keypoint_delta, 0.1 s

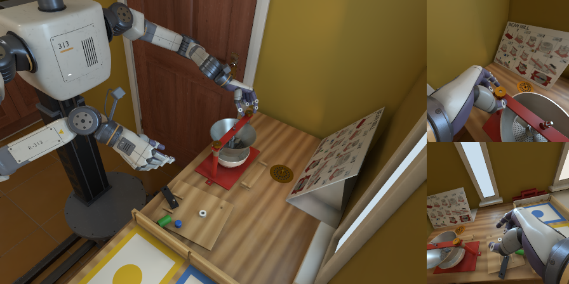R -90 572 545, 62 64 45, 59 -1 -80, 25, tips 15 19 125, 15 74 125, 7 43 74, -10 40 66, -21 39 59. L 187 658 875, 29 78 -56, -92 7 -38, 22, tips 15 -21 124, 15 -72 126, 6 -43 74, -9 -41 66, -22 -39 59. Base. Camera 1686, 5 69 72, 100 -8 0

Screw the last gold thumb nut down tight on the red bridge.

R500500500503500496497500504t500500500i500500500m500500500l500500500 L491508504531484493507488492t500495499i500506499m500500499r500500499l500500500 B500500500
